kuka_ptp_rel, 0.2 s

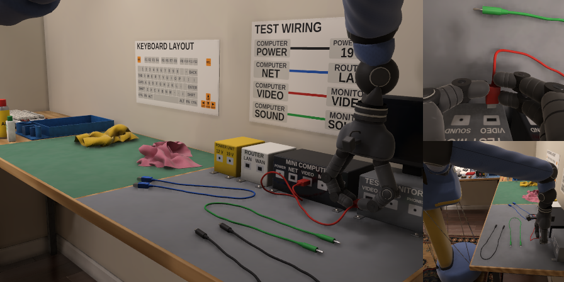R joints -17 105 0 101 -67 14 36, 563 -739 41, 1 8 -100, 35 93 8, 8, tips 0 -17 158, 15 9 160, -15 18 161. Torso joints 655. Base. Camera -323 -850 345, 88 43 -20, 44 -90 1

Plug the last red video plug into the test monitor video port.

PTP_REL {A1 -0.93, A2 -0.01, A3 0.75, A4 -1.37, A5 0.24, A6 2.10, A7 -1.19}
GRIP(0.0)
